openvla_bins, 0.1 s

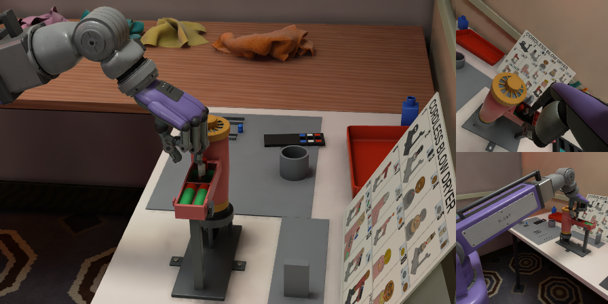R -64 5 1191, 5 87 49, 96 9 -25, 5, tips 15 31 122, 16 65 123, 7 36 86, -8 32 79, -18 33 70. Base. Camera 795, -4 -87 -49

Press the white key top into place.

128 126 126 128 128 128 13 128 128 128 128 128 128 128 128 128 128 128 128 128 128 128 128 128 128
